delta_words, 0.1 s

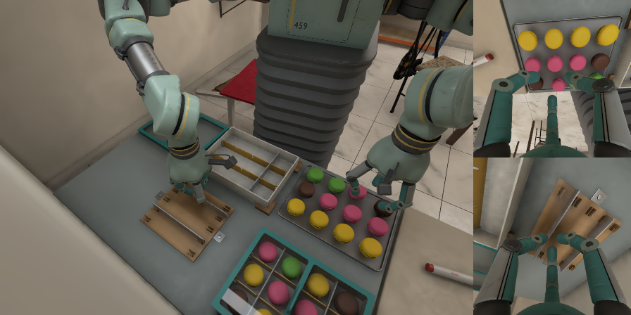R -109 492 324, 0 100 0, -58 0 -82, 17, tips 0 -17 146, 15 9 147, -14 8 146. L 279 433 278, 0 100 0, -99 0 15, 47, tips 0 32 147, 27 -16 147, -28 -16 147. Base. Camera 553, -2 75 66, 100 2 0

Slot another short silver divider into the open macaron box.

R right 1 down 14 near 2 tipaway 0 open 1t500500500i500500500m500500500 L right 0 tipaway 0 open 1t500501500i501500500m500500500 B500500500
